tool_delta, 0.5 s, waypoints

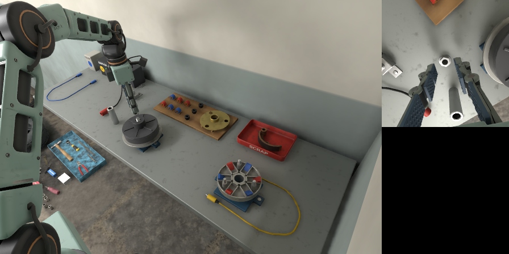R -281 532 728, 0 100 0, 44 0 -90, 36. Camera 588, -7 68 73, 99 10 0

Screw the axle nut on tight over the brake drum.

R500500531500500500500
